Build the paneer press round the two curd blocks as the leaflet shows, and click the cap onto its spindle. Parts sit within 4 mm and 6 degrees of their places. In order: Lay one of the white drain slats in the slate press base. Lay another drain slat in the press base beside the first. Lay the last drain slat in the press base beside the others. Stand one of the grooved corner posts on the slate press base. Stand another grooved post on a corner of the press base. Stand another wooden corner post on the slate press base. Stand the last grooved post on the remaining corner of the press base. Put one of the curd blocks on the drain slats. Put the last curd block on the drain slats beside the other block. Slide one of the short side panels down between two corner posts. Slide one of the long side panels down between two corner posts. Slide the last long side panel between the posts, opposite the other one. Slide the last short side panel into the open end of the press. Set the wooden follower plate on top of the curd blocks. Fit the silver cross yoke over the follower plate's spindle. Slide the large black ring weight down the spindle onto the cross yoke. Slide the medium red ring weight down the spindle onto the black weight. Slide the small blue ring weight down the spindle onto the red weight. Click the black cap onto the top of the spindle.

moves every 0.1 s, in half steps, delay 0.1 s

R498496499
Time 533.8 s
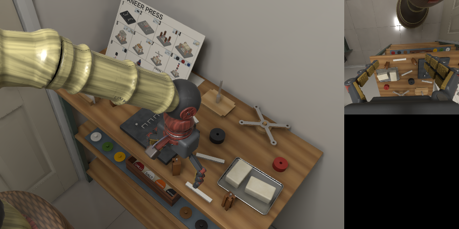C551 R507702366500600500426500567132e424576333

B502500500
B508499500
B517498500
B525496500
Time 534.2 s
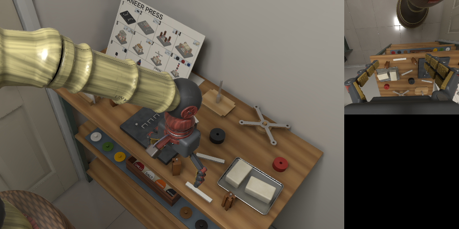C551 R508701366500600500426500567132e425576333

B532495500
R500500500 B536495500
B539495500
B540494500
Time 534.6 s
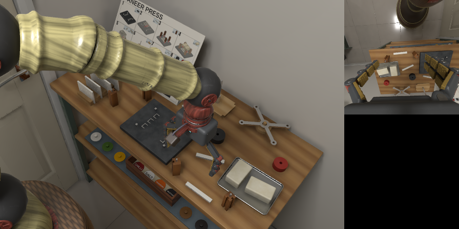C551 R519702376500600499426500567132e435576341

B540494500
B536495500
B531496500
B524497501
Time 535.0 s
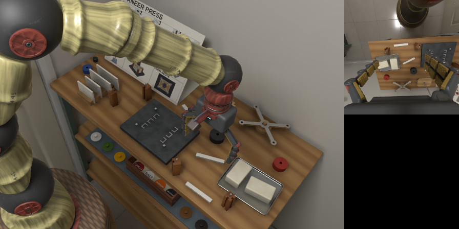C551 R531702385500600499426500567132e447576351

B516498501
hold
hold
hold
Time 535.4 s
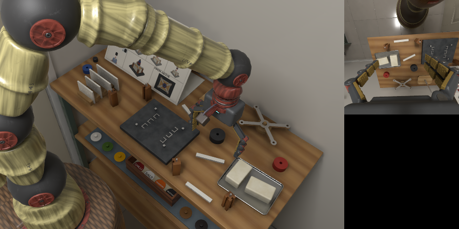C551 R535702389500600499426500567132e452576355

R502508511500502500460
R507522525500504500460
R506536532500512500460
R505544531500522500500
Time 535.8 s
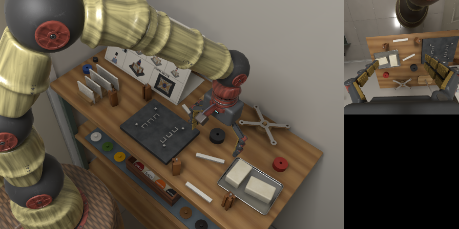C551 R536705392500600499427500569132e454577357

R503548527501530498500
R502548524501532498460
R502548524501534498460
R504548525501536498460
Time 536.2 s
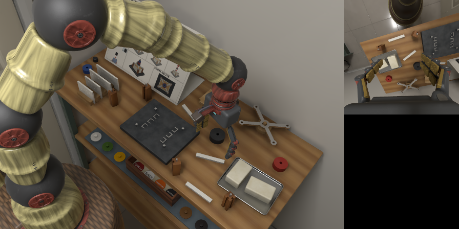C551 R537717398500600499446501584105e463581363

R504548525501538498460
R501546523503538500460
R502544521503536500460
R502542521501536498460
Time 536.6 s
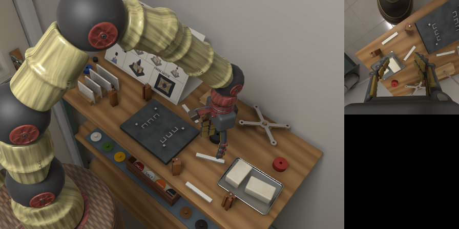C551 R538727403500600500471500596068e469586368

R503544522500536500464
R501548523500538500500
R503548522501538498500
R503548522501536498500
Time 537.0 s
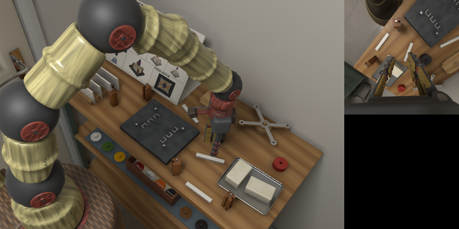C551 R538736408500600499494501600036e474590372

R502550521501534498500
R502552521501534498500
R502552521501530498500
R502552521501524498500
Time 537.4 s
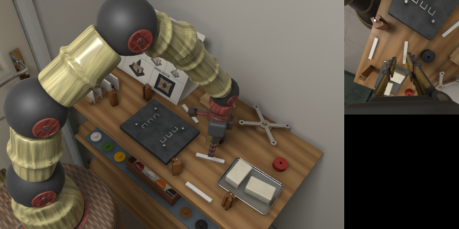C551 R540747412500600499519501598032e480596377

R501544516501514498500
R500532510
R499516502502502501500
hold
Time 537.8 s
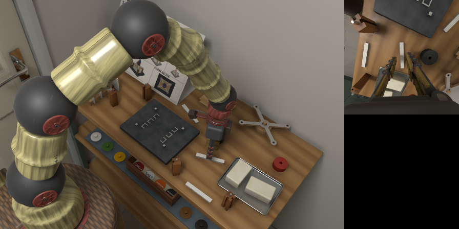C551 R540756416500600499527501596032e485602382

hold
hold
hold
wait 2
R498496499
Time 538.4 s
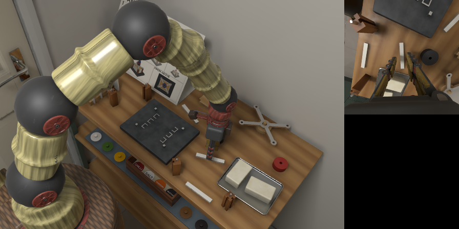C551 R540756415500600500528500596032e485603382

R498494499
hold
hold
hold
R500512500
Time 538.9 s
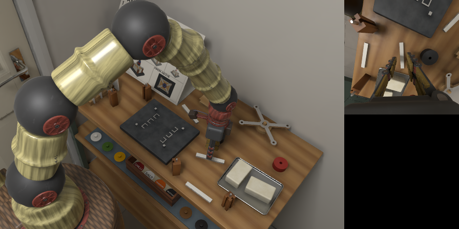C551 R540756415500600500528500596032e485603382

R501526498
R501536498
R501532498501498498477
R498524499
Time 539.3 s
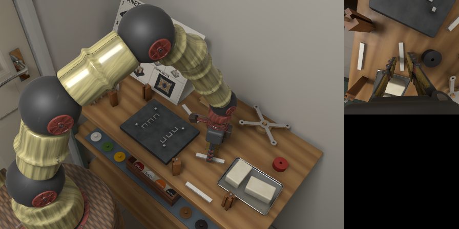C551 R541761416500600500527500596032e488606383

R498514499
R498504499
hold
hold
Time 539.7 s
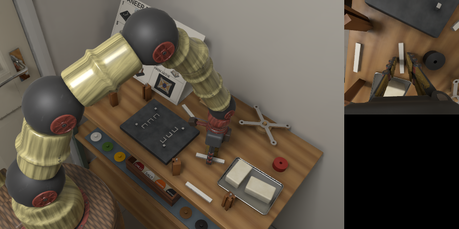C551 R541765416500600500527500596028e490608384

hold
hold
hold
R494484501
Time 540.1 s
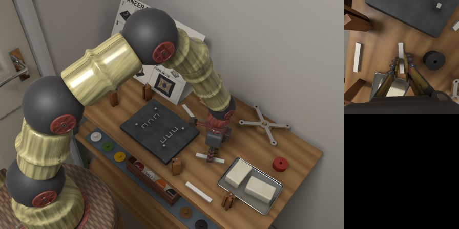C551 R541765416500600500527500596013e490608384

R490472503
R474464515500504500490
R452466525500508500500
R430468541500516500500
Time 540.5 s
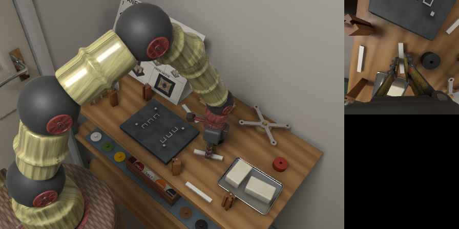C551 R537760417500600500528500596013e487605384

R416470550499524502500
R410472555499528502500
R409476557499530502500
R407480556502532501500
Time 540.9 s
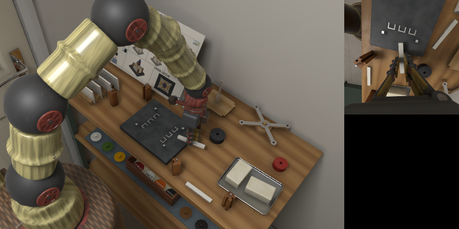C551 R521754428501600499544500590013e476599387

R408484554502532501500
R409488553502528501500
R416494550500524503500
R433504540502516504500
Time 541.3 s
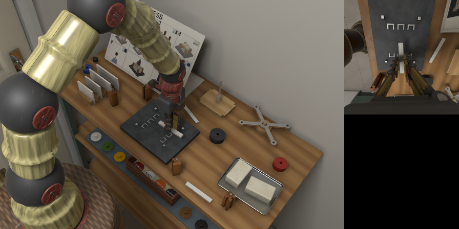C551 R502752440502600499561500579013e465596392

R455512527
R478516513502502501500
R493514502
R500512497
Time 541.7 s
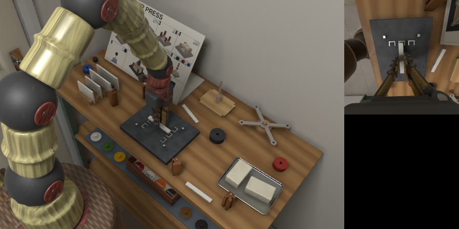C551 R494755445501600499566500575013e461597397

R500508497
hold
R500500497
hold
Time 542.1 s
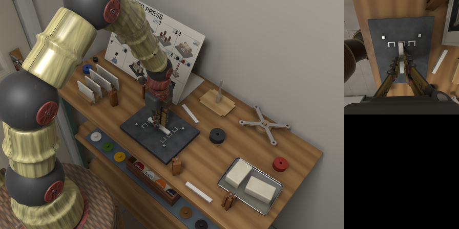C551 R494756445500600500566500575013e461599398

hold
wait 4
R502498497
hold
hold
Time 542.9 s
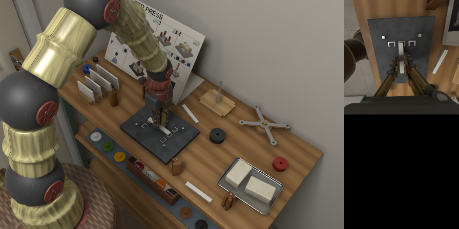C551 R494757445500600499566500575013e461599398

hold
R501500498
R502502501
R502502501
R501500498
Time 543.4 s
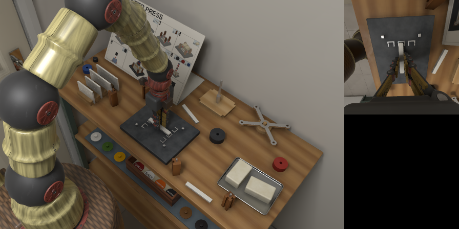C551 R495757445500600499566500575013e462599398

hold
hold
hold
R500502497
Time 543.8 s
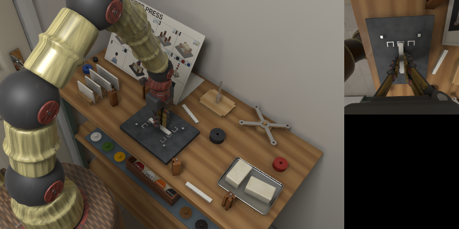C551 R495758445500600500566500575013e462600399

R500506497
R500508497
R500506497
R500502497
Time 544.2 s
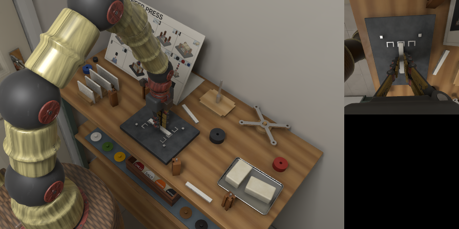C551 R495759445500600499566500575013e463601399

R500496497
hold
R501496498
hold
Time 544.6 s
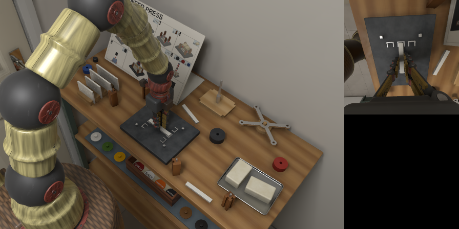C551 R495759445500600500566500575013e463601399

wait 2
R500496497500500500510
R500496497500500500508
hold
R501498498
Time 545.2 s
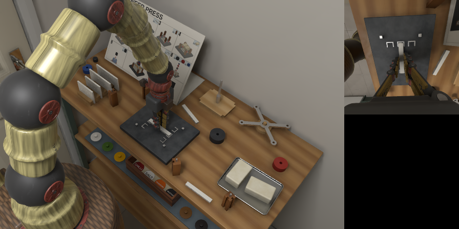C551 R495759445500600499566500575013e463601399

hold
hold
R500496497
hold
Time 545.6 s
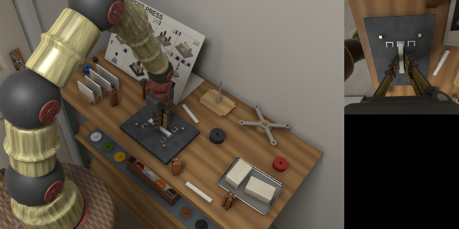C551 R495759445500600499566500575021e463601400

hold
R500494497
R501482498
R506470502500500500511
R521466513500504500500
R537472524500508500500
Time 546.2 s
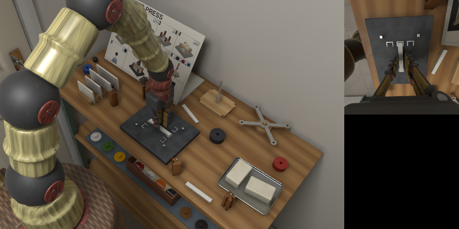C551 R495757446501600499566500575021e462599398

R559478541500516500500
R574484552502524501500
R580490556502528501500
R580496556500528500500
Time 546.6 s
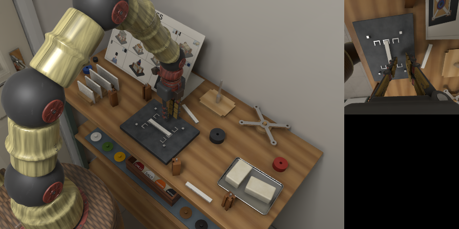C551 R506752454500600499573500568031e466601400

R572504550501522498500
R560510544501518498500
R542514528
R524514515501504498500
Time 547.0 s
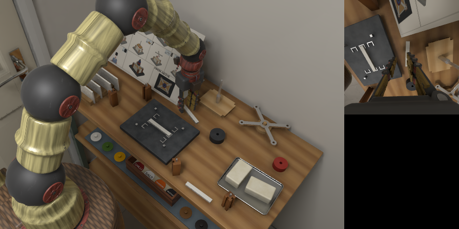C551 R521754465499600499584501555032e474609407

R509510504
hold
hold
hold
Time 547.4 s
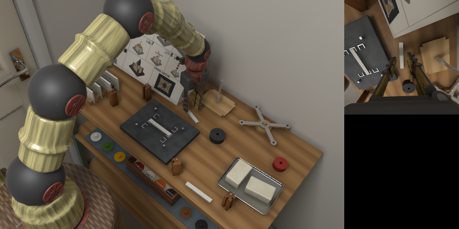C551 R524756467500600499585501553032e477612409

hold
R501512496
R502526494
R502534494
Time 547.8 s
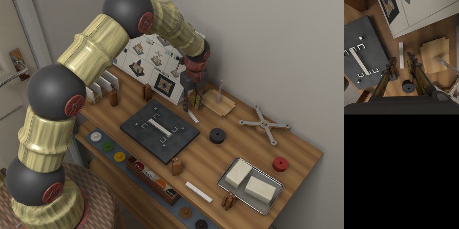C551 R524757467500600500585500553032e477613409

R502530497502500501476
R500522497
R498514496
R498504496501500498500
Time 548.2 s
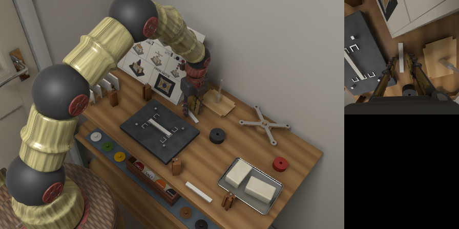C551 R525764467499600500585501553032e479617411

hold
R501496498
hold
hold
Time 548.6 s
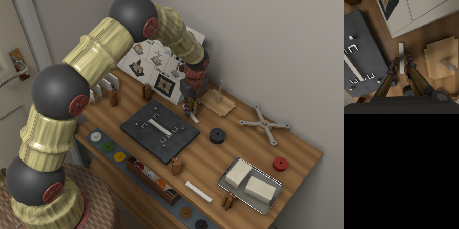C551 R524765466500600500585500553014e479617411

hold
R498484496
R493468492
R477456483500494500500
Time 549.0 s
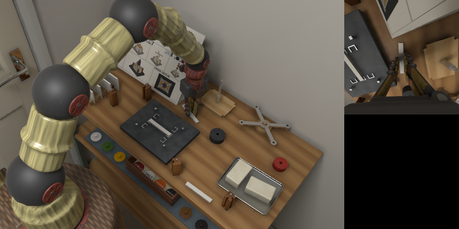C551 R524764466500600500585500553013e479617411

R458454472500486500500
R436458458500476500500
R425460450499470502500
R423472446499468502500
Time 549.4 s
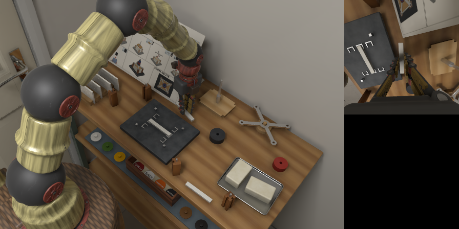C551 R517756462501600501579499561013e472608405

R429482451499472502500
R446500463499482502500
R465510477499492502500
R484516488
